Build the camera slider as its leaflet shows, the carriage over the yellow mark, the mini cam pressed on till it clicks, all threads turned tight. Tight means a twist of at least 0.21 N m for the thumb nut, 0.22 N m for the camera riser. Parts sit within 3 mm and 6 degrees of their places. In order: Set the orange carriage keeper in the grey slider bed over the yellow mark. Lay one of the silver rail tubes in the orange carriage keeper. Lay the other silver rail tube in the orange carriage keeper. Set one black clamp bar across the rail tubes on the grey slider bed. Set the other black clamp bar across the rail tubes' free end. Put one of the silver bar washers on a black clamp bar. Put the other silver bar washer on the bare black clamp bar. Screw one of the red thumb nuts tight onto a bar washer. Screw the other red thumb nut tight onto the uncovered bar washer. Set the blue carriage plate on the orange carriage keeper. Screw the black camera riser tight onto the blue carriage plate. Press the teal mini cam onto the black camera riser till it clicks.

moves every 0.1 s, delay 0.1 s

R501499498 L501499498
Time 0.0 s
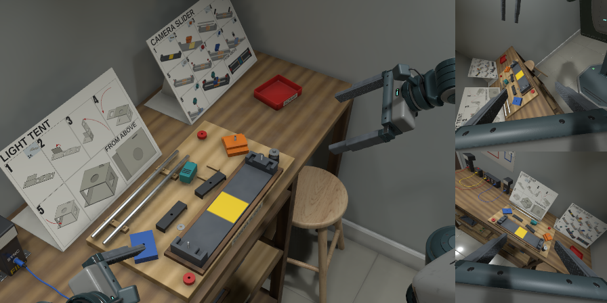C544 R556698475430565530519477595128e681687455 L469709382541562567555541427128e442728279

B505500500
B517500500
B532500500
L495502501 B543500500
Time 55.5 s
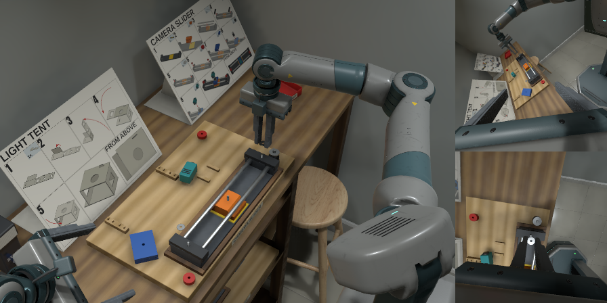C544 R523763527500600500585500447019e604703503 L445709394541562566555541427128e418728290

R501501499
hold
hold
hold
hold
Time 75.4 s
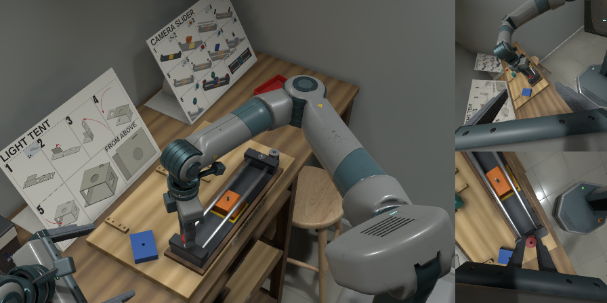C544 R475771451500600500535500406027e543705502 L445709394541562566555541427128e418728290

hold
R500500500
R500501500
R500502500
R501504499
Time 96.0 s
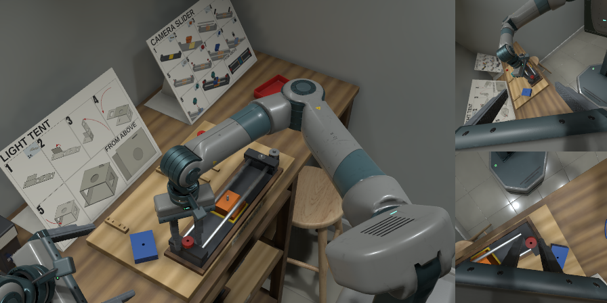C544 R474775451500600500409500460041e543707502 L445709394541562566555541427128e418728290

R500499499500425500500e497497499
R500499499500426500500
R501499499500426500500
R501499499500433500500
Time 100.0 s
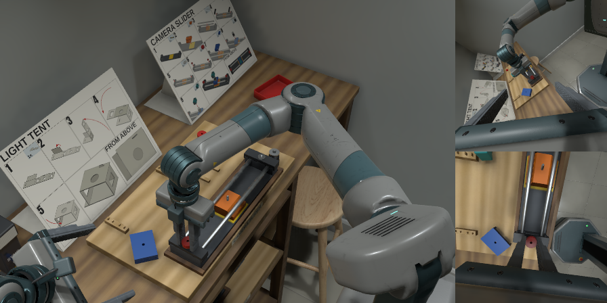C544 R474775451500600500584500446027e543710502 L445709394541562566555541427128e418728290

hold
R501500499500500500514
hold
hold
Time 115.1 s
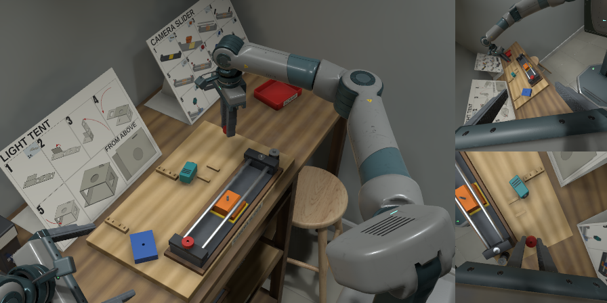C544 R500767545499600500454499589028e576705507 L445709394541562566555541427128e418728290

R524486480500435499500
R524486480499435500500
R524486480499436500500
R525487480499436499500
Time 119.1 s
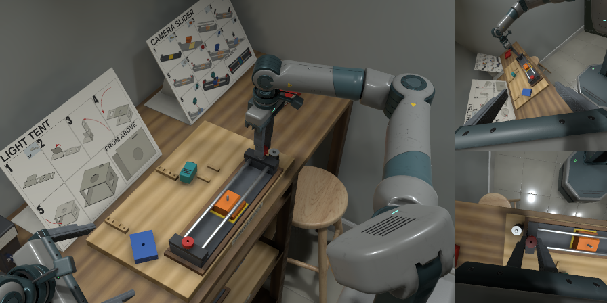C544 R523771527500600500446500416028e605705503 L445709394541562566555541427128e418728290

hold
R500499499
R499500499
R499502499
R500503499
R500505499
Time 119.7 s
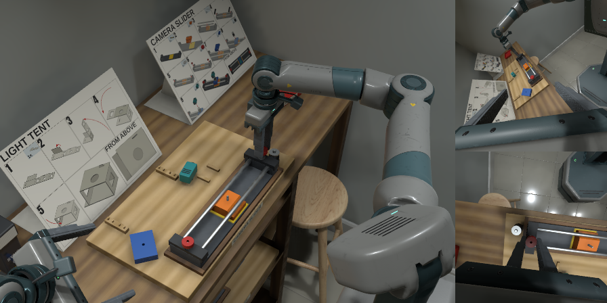C544 R522772527500600500446500416028e604705503 L445709394541562566555541427128e418728290

R501505499
R501504499
R501502499500504500500
R501500499500523500500
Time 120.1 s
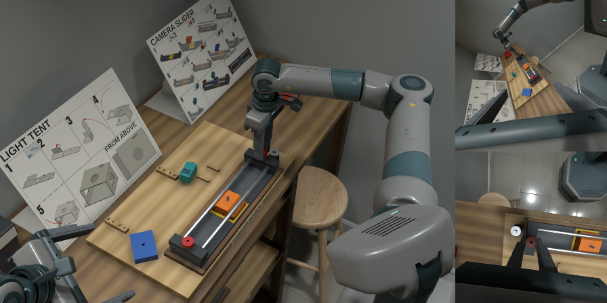C544 R522774527500600500446500416028e604705503 L445709394541562566555541427128e418728290

R501500499500545500500
R501500499500563500500
R501500499500570500500
R501500499500572500500
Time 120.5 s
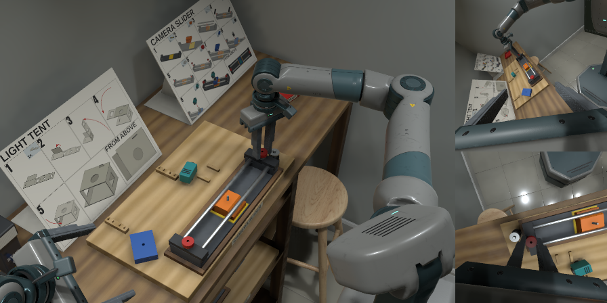C544 R522774527500600500412500452028e604705503 L445709394541562566555541427128e418728290

R501500499500573500500
R501500499500573500500
R501500499500573500500e497498501
R501500499500573500500
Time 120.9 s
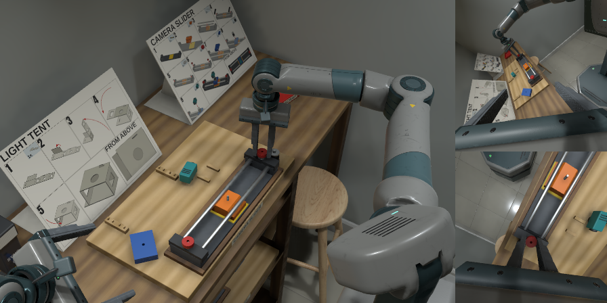C544 R523774528500600500405500532028e604706503 L445709394541562566555541427128e418728290

R500500499500573500500
R500500499500573500500
R500500499500573500500
R500500499500573500500
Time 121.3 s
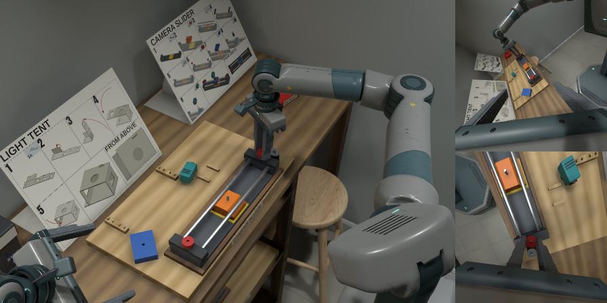C544 R523774527500600500459500591028e604705503 L446709394541562566555541427128e419728290

R500500499500573500500
R500500499500572500500
R500500499500572500500
R500500499500573500500
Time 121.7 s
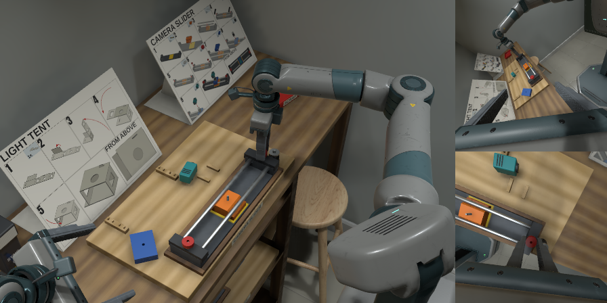C544 R523774527500600500540500592028e604705503 L445709394541562566555541427128e419728290

R500500499500573500500
R500500499500573500500e497498501 Le499500501
R500500499500573500500
R500500499500574500500
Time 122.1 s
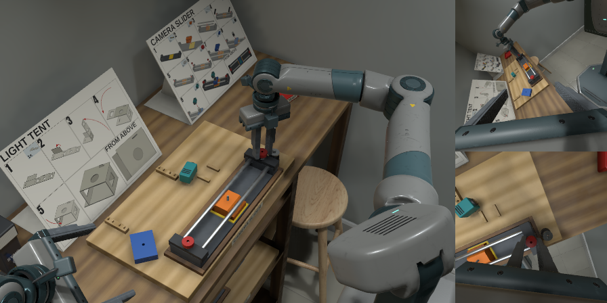C544 R523774527500600500594500535028e604706503 L445709394541562566555541427128e418728290

R500500500500576500500
R500500500500574500500
R500500500500573500500
R500500500501573500500
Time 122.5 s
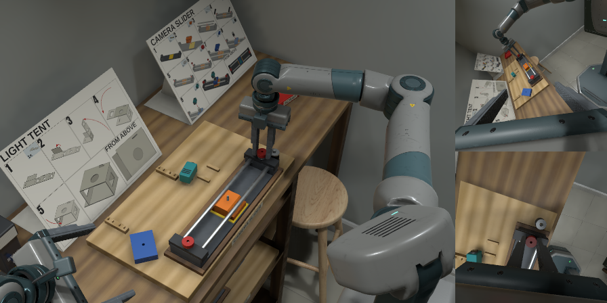C544 R522774527500600500588500453028e604705503 L445709394541562566555541427128e418728290

R500500500501573500500
R501500500500572500500
R501500500500556500500
R501500499500534500500
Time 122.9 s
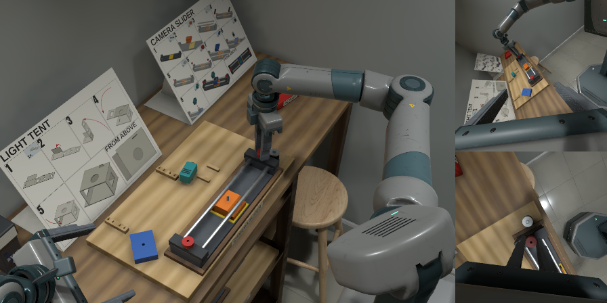C544 R522774527500600500525500403028e604706503 L445709394541562566555541427128e418728290

hold
hold
hold
hold
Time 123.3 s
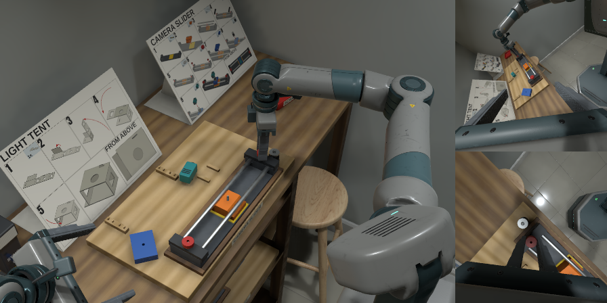C544 R522774527500600500505500400028e604706503 L445709394541562566555541427128e418728290

R501500499500500500513
hold
hold
hold
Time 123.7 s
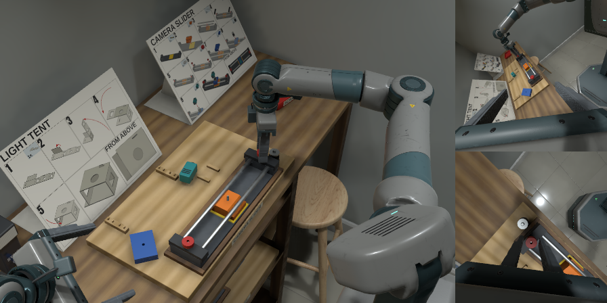C544 R523774528500600500505500400041e605706503 L445709394541562566555541427128e418728290

R500498499500492500500
R500498499500471500500
R500498499500449500500e496497501 Le500500501
R500498498500434500500
R500498498501428500500
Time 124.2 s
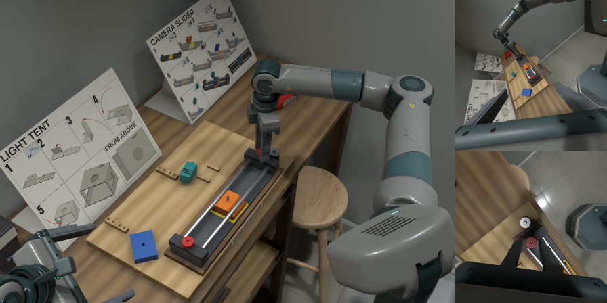C544 R523774528500600500530500404041e604706503 L445709394541562566555541427128e418728290

R501499498501426500500
R501499499500426500500
R501499499500426500500
R501498499500426500500
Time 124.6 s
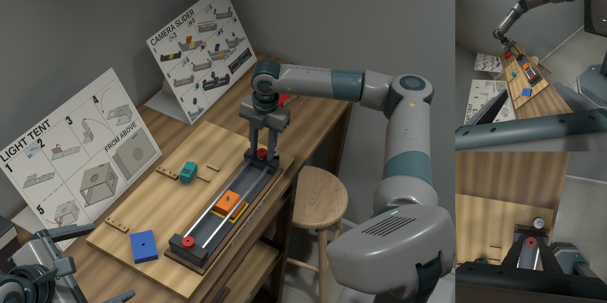C544 R523774527500600500590500457041e604705503 L445709394541562566555541427128e418728290

R501499499500426500500
R501498499500426500500
R500498499500426500500
R500498499500425500500
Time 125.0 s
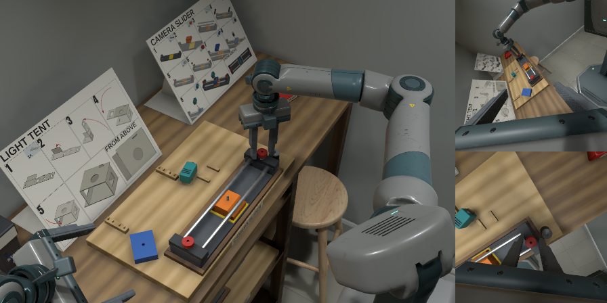C544 R523774527500600500592500539041e604706503 L445709394541562566555541427128e418728290

R500499499500425500500e498497501 Le500500501
R500499499500425500500 Le501504505
R500498499500426501500
R501498498500426500500
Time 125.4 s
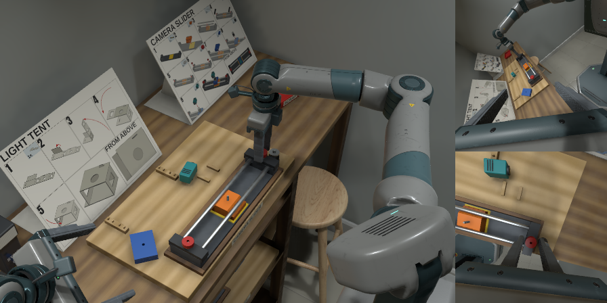C544 R522774528500600500532500595041e604705503 L445709394541562566555541427128e418728290

R501498499500426500500
R501498499500426500500
R500499499500426500500
R500499498500426500500
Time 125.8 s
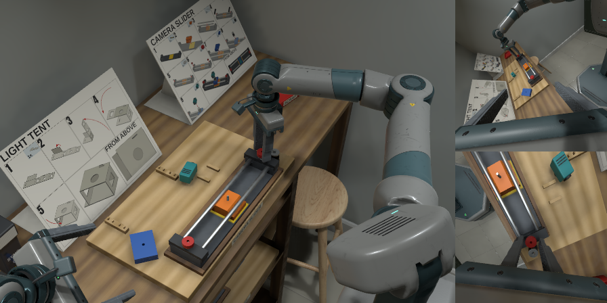C544 R523774528500600500450500587041e604705503 L445709394541562566555541427128e418729291

R500499498500426500500
R501499498500425500500
R501498499500425500500
R501498499500426500500
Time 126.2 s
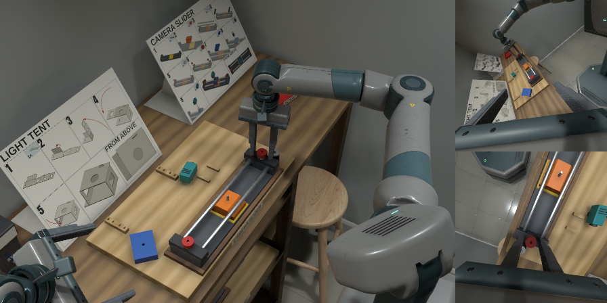C544 R522774527500600500402500520041e604705503 L445709394541562566555541427128e418729291

R500498499500426500500
R500499499500433500500
R500498499500454500500
R501498499501476500460
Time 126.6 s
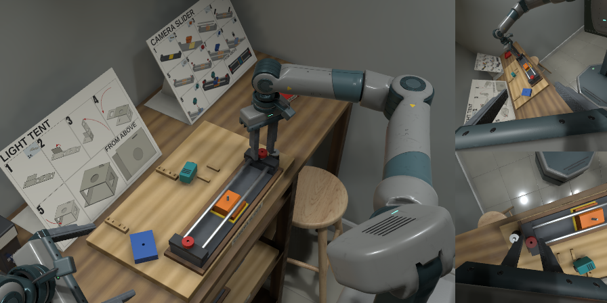C544 R523774527500600500419500441041e604706503 L445709394541562566555541427128e418729291

hold
R501499499
hold
R501499499500507499500
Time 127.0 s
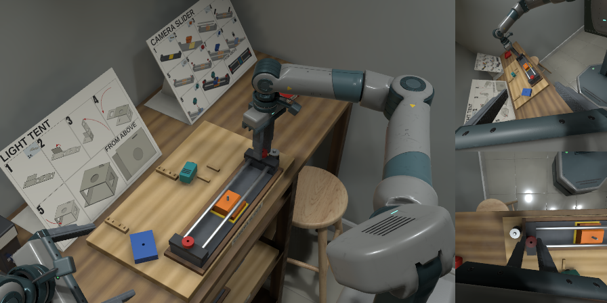C544 R522774527500600500433500425028e605706503 L445709394541562566555541427128e418729291

R501499499500528499500e496497501 Le500501501
R501499499500550500500
R501499499500566500500
R501499499500573500500
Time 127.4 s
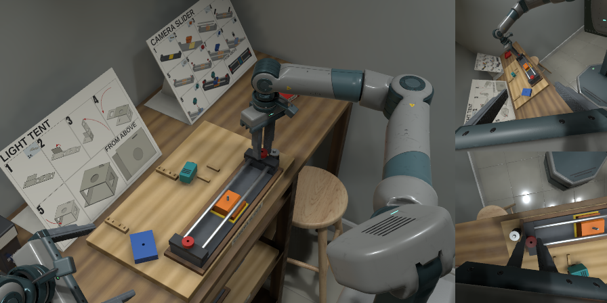C544 R522774528500600500417500444028e604705503 L445709394541562566555541427128e418729291

R501499498500574500500
R501499498500574500500
R500499498500574500500
R500499498500574500500
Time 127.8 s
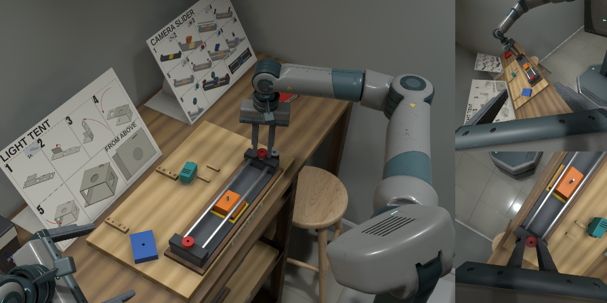C544 R523774528500600500403500523028e605705503 L445709394541562566555541427128e418729291

R500499498500575500500
R500499499500575500500
R500500499500575500500
R500500499500574500500e497498502
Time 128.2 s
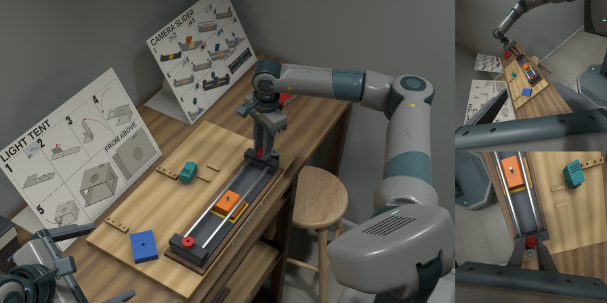C544 R523774527500600500453500588028e605706503 L446709394541562566555541427128e418729291

R500500499500574500500
R500500499500574500500
R500500499500574500500
R500500499500575500500
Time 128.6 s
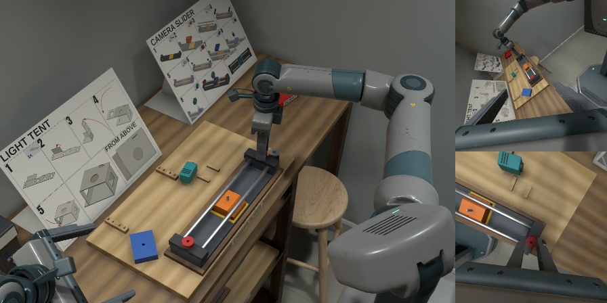C544 R523774527500600500534500594028e605705503 L445709394541562566555541427128e419728290

R500500499500575500500
R500500499500575500500
R500500499500574500500
R500500500500574500500
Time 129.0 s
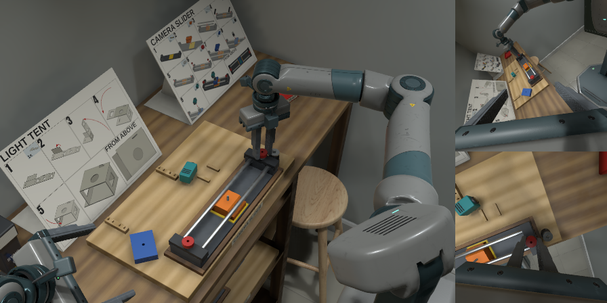C544 R523774527500600500593500536028e604705503 L445709394541562566555541427128e419728290

R500500500500574500500
R500500500500575500500
R501500500501575500500e498497501 Le499500501
R501500500501575500500
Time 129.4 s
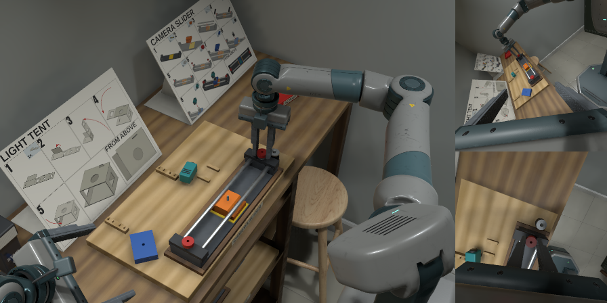C544 R522774527500600500589500455028e604706503 L445709394541562566555541427128e419728290

R501500499501576500500
R501500499500572500500
R501500499500548500500
R501500499500524500500
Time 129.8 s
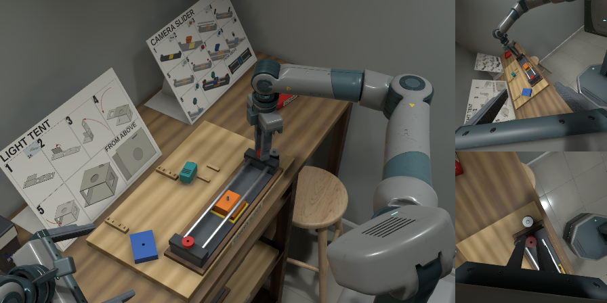C544 R522774527500600500527500404028e604705503 L445709394541562566555541427128e418728290

hold
hold
hold
R501500499500500500513
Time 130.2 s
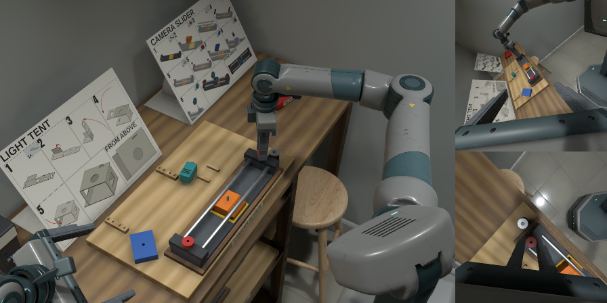C544 R522774527500600500506500400028e604705503 L445709394541562566555541427128e418728290

hold
hold
R500498499500483500500
R500498499500460500500
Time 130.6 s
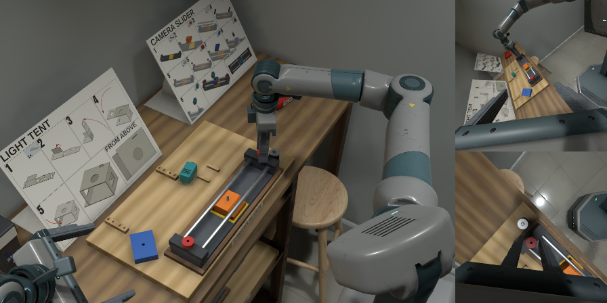C544 R523774528500600500505500400041e604705503 L445709394541562566555541427128e418728290

R500498499500440500500
R500499499500430500500
R501499499500427500500
R501498498500426500500
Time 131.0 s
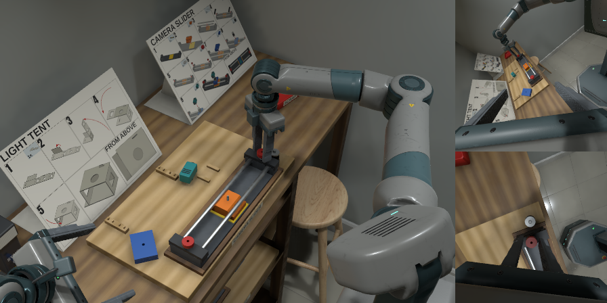C544 R522774528500600500556499417041e604705503 L445709394541562566555541427128e418728290

R501498498500425501500
R501498498500425501500
R500499499500426501500e498498501
R500498499500426500500
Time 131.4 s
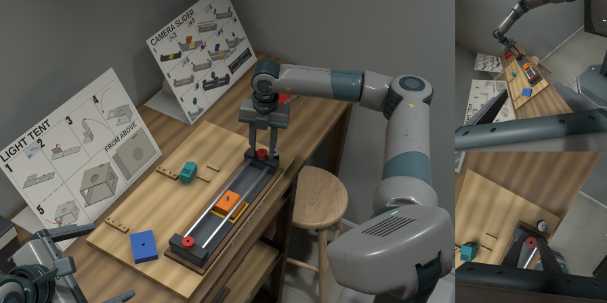C544 R523774527500600500599500487041e604706503 L445709394541562566555541427128e418728290

R500499499501426500500
R500499499500426500500
R501499499500426500500
R501498499500426500500
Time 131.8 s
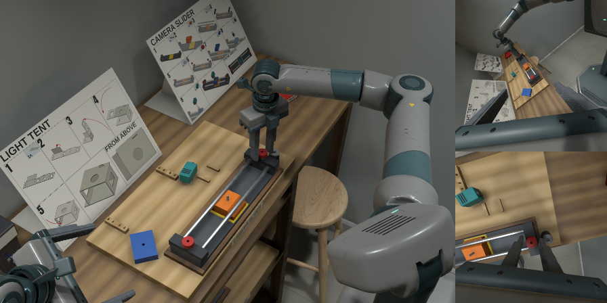C544 R522774527500600500575500566041e604705503 L445709394541562566555541427128e419728290

R501498499500425500500
R500498499500425500500
R500499498500425500500
R500498499500426500500
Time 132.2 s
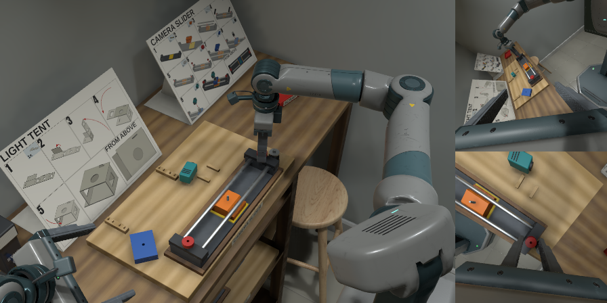C544 R523774528500600500500500600041e604706503 L445709394541562566555541427128e419728290

R500498499500426500500e498497501 Le499500501
R501498499500426500500
R501498499500424500500
R501497498500422500500
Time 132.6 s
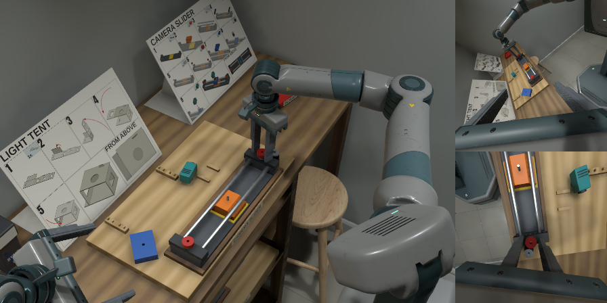C544 R522774528500600500428500569041e604705503 L445709394541562566555541427128e418728290

R501498498500424500500
R500499498500426500500
R500499499500426500500
R500499499500426500500
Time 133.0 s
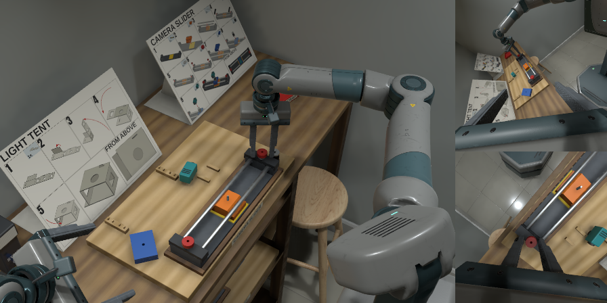C544 R523774527500600500401500489041e605705503 L445709394541562566555541427128e418728290

R500498499500442499500
R501499499500465499460
R500498499
hold
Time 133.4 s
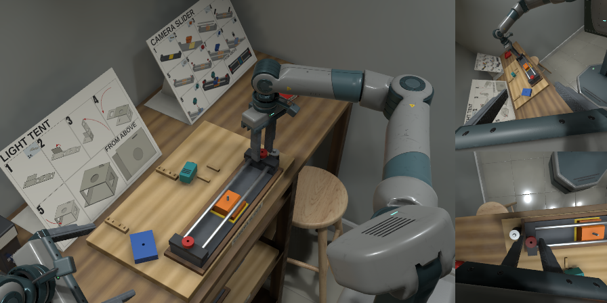C544 R522774527500600500431500428029e604705503 L445709394541562566555541427128e418728290

hold
R501499499500501500500
R501499499500517500500
R501499499500540500500
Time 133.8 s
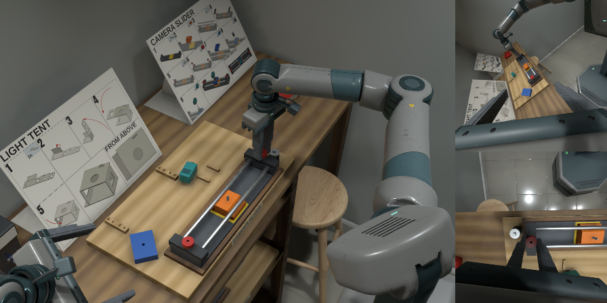C544 R522774527500600500433500426027e604706503 L445709394541562566555541427128e418728290

R501499499500560500500
R500499499501570500500e498498502
R500499499501573500500
R500499499501574500500
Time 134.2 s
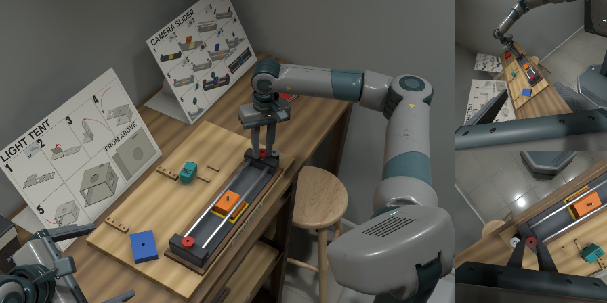C544 R522774528500600500402500481027e604706503 L445709394541562566555541427128e418728290

R500499498500574500500
R500499498500575500500
R500499498500575500500
R500499499500575500500
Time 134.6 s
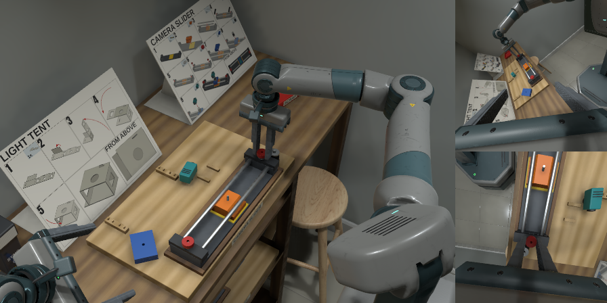C544 R523774527500600500421500561027e604705503 L446709394541562566555541427128e418728290

R500499499500574500500
R500499499500574500500
R500499499500574500500
R500499499500574500500e497498501 Le500501501
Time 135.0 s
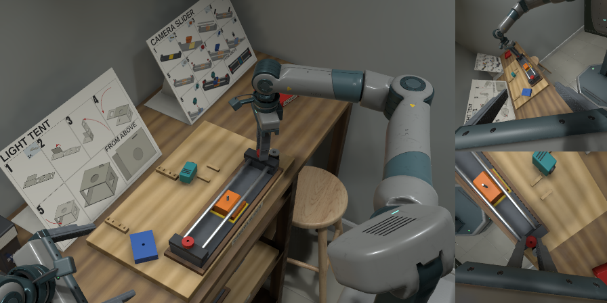C544 R523774527500600500493500600027e604706503 L445709394541562566555541427128e418728290

R500499499500574500500
R500499499500575500500
R500499499500575500500
R500499499500575500500
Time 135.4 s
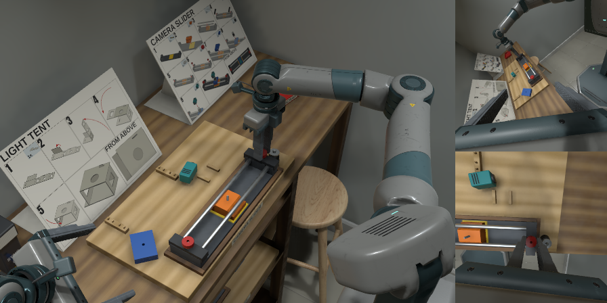C544 R522774527500600500570500571027e604705503 L445709394541562566555541427128e418728290

R500499499500574500500
R501500499500574500500
R501500499500574500500
R501500499500574500500
